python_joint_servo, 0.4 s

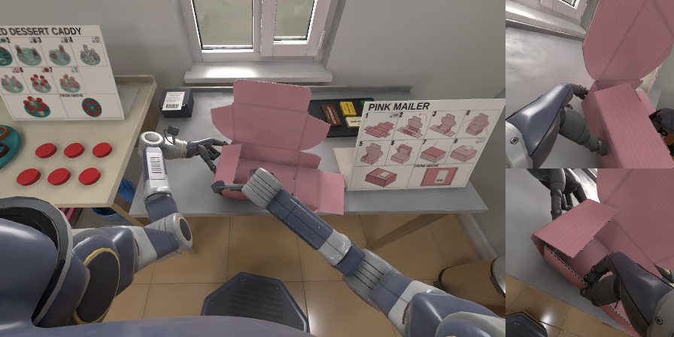R joints -1 25 -59 95 -3 -87 52, 404 64 813, -9 -1 -100, 98 17 -9, 0, tips 17 32 125, 22 45 123, 6 44 119, -10 43 56, -22 42 51. L joints 14 28 21 59 53 -95 -19, 507 187 824, -27 -84 -46, -96 24 13, 96, tips 13 12 123, 24 -108 123, 6 -107 125, -10 -41 66, -21 -39 59. Torso joints 580. Base. Head 10 57. Camera 99 14 1428, 54 10 -83, 18 -98 0
right.servo_j([-0.013, 0.441, -1.037, 1.652, -0.050, -1.525, 0.903])
right.gripper.move(0.000)
right.move_thumb(0.017, 0.032, 0.125)
right.move_index(0.022, 0.045, 0.123)
right.move_middle(0.006, 0.044, 0.119)
right.move_ring(-0.010, 0.043, 0.056)
right.move_little(-0.022, 0.042, 0.051)
left.servo_j([0.245, 0.484, 0.369, 1.035, 0.926, -1.664, -0.335])
left.gripper.move(0.096)
left.move_thumb(0.013, 0.012, 0.123)
left.move_index(0.024, -0.108, 0.123)
left.move_middle(0.006, -0.107, 0.125)
left.move_ring(-0.010, -0.041, 0.066)
left.move_little(-0.021, -0.039, 0.059)
torso.move(0.580)
base.move(0.000, 0.000, 0.000)
head.move(0.182, 0.986)

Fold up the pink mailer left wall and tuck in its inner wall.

right.servo_j([-0.012, 0.438, -1.036, 1.617, -0.046, -1.504, 0.903])
right.move_thumb(0.020, 0.075, 0.104)
right.move_index(0.018, 0.031, 0.116)
right.move_middle(0.005, 0.037, 0.115)
right.move_ring(-0.010, 0.043, 0.055)
left.servo_j([0.207, 0.397, 0.400, 1.146, 0.969, -1.638, -0.231])
left.gripper.move(0.089)
left.move_thumb(0.016, 0.013, 0.123)
left.move_index(0.026, -0.093, 0.127)
left.move_middle(0.006, -0.106, 0.125)
left.move_ring(-0.010, -0.041, 0.065)
